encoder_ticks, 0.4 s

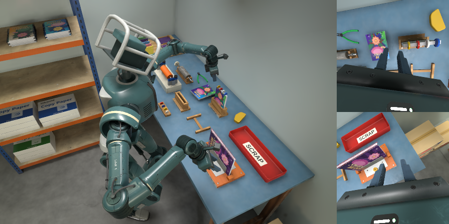R joints 84 79 -71 129 -107 68 39, 459 -275 1058, 62 18 -76, 26 -97 -1, 40. L joints 80 66 -64 110 -106 105 50, 458 366 1035, 22 20 -95, 22 -96 -15, 24. Torso joints 386. Base. Camera 331 -828 1898, -9 70 -71, 99 13 0
2999,2942,1240,3520,834,2820,2493,40,2957,2803,1320,3303,843,3242,2618,24,386,0,0,2048

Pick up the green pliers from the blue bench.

3000,2941,1240,3521,833,2821,2494,40,2936,2878,1325,3148,812,3255,2784,24,386,0,0,2048
